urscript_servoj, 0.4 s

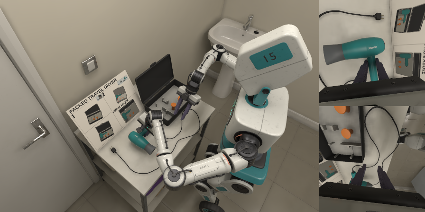R joints 93 26 -84 114 88 -72 17, 405 38 131, 14 40 -91, -95 32 -1, 44. L joints 81 46 -80 100 72 -79 -50, 559 201 64, 34 -9 -94, 91 -22 35, 28. Torso joints 314. Base. Camera 220 748 1106, 26 -57 -78, -90 -43 2
servoj([1.6193, 0.4612, -1.4656, 1.9851, 1.5279, -1.2548, 0.3017]) # right
rq_move(168) # right
servoj([1.4086, 0.8056, -1.3939, 1.7469, 1.2479, -1.3706, -0.8651]) # left
rq_move(199) # left
set_torso([0.314])
set_base([0.000, 0.000, 0.0000])

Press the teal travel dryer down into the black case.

servoj([1.6120, 0.3404, -1.5161, 1.9047, 1.5044, -1.2962, 0.3714]) # right
rq_move(183) # right
servoj([1.4115, 0.8044, -1.3944, 1.7486, 1.2465, -1.3758, -0.8634]) # left
rq_move(255) # left
set_base([0.000, 0.000, -0.0002])
